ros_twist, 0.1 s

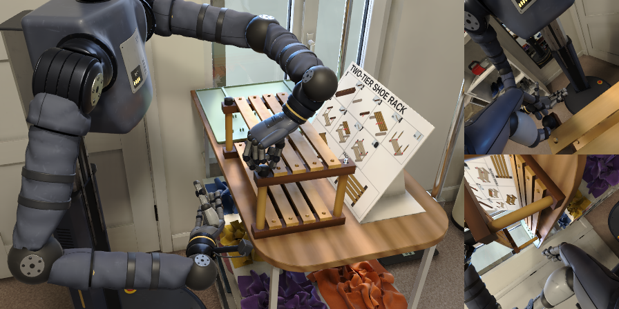R 291 -100 128, -30 77 56, 24 63 -74, 96, tips 15 -12 123, 21 106 124, 4 106 125, -13 107 122, -28 104 102. L 423 -94 213, 0 0 -100, 96 28 0, 19, tips 13 -29 125, 24 -64 126, 6 -63 125, -10 -40 66, -21 -39 59. Base. Camera 461 -967 806, -11 83 -55, 99 12 -1

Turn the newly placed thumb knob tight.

right_twist: {linear: {x: 0.000, y: 0.000, z: 0.000}, angular: {x: 0.00, y: 0.00, z: 0.00}}
right_gripper: {position: 0.096}
right_thumb: {thumb_x: 0.000, thumb_y: 0.000, thumb_z: 0.000}
right_index: {index_x: 0.000, index_y: 0.000, index_z: 0.000}
right_middle: {middle_x: 0.000, middle_y: 0.000, middle_z: 0.000}
right_ring: {ring_x: 0.000, ring_y: 0.000, ring_z: 0.000}
right_little: {little_x: 0.000, little_y: 0.000, little_z: 0.000}
left_twist: {linear: {x: -0.003, y: 0.004, z: 0.006}, angular: {x: 0.00, y: 0.00, z: 0.00}}
left_gripper: {position: 0.016}
left_thumb: {thumb_x: 0.011, thumb_y: -0.003, thumb_z: -0.010}
left_index: {index_x: 0.000, index_y: 0.000, index_z: 0.000}
left_middle: {middle_x: 0.000, middle_y: 0.000, middle_z: 0.000}
left_ring: {ring_x: 0.000, ring_y: 0.000, ring_z: 0.000}
left_little: {little_x: 0.000, little_y: 0.000, little_z: 0.000}
cmd_vel: {linear: {x: 0.000, y: 0.000}, angular: {z: 0.00}}
